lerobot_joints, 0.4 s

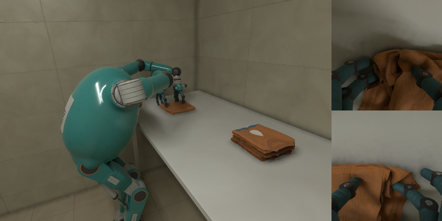R joints 124 -9 -75 51 81 -94 -8, 420 241 24, 14 -11 -98, -5 99 -12, 75, tips 0 -53 145, 12 62 145, -12 17 147. L joints 109 73 -85 92 -78 72 -44, 565 241 21, 2 -14 -99, 7 -99 14, 61, tips 0 50 146, 12 -36 146, -12 -19 147. Torso joints 374. Base. Camera -101 -1062 490, 36 87 -34, 92 -40 -5
{"right_j1.pos": 123.6, "right_j2.pos": -8.8, "right_j3.pos": -75.1, "right_j4.pos": 51.4, "right_j5.pos": 80.5, "right_j6.pos": -93.9, "right_j7.pos": -7.7, "right_grip.pos": 60, "right_thumb_x.pos": 0.0, "right_thumb_y.pos": -52.8, "right_thumb_z.pos": 145.4, "right_index_x.pos": 11.5, "right_index_y.pos": 62.5, "right_index_z.pos": 144.9, "right_middle_x.pos": -11.5, "right_middle_y.pos": 17.1, "right_middle_z.pos": 146.7, "left_j1.pos": 108.8, "left_j2.pos": 72.7, "left_j3.pos": -84.6, "left_j4.pos": 92.2, "left_j5.pos": -77.9, "left_j6.pos": 72.3, "left_j7.pos": -44.0, "left_grip.pos": 48, "left_thumb_x.pos": 0.0, "left_thumb_y.pos": 50.1, "left_thumb_z.pos": 145.9, "left_index_x.pos": 11.5, "left_index_y.pos": -36.1, "left_index_z.pos": 146.3, "left_middle_x.pos": -11.5, "left_middle_y.pos": -19.5, "left_middle_z.pos": 146.8, "t1.pos": 374.0, "forward.pos": 0.0, "left.pos": 0.0, "turn_left.pos": 0.0}

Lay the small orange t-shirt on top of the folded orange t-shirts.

{"right_j1.pos": 123.6, "right_j2.pos": -9.0, "right_j3.pos": -75.8, "right_j4.pos": 51.3, "right_j5.pos": 80.5, "right_j6.pos": -95.1, "right_j7.pos": -7.8, "right_grip.pos": 47, "right_thumb_x.pos": 0.0, "right_thumb_y.pos": -53.0, "right_thumb_z.pos": 145.3, "right_index_x.pos": 11.5, "right_index_y.pos": 58.2, "right_index_z.pos": 146.9, "right_middle_x.pos": -11.5, "right_middle_y.pos": 9.4, "right_middle_z.pos": 146.7, "left_j1.pos": 108.2, "left_j2.pos": 72.3, "left_j3.pos": -84.3, "left_j4.pos": 91.8, "left_j5.pos": -77.2, "left_j6.pos": 71.5, "left_j7.pos": -44.5, "left_grip.pos": 43, "left_thumb_x.pos": 0.0, "left_thumb_y.pos": 50.2, "left_thumb_z.pos": 145.9, "left_index_x.pos": 11.5, "left_index_y.pos": -29.2, "left_index_z.pos": 146.5, "left_middle_x.pos": -11.5, "left_middle_y.pos": -10.7, "left_middle_z.pos": 146.9, "t1.pos": 373.6, "forward.pos": 0.0, "left.pos": 0.0, "turn_left.pos": 0.0}
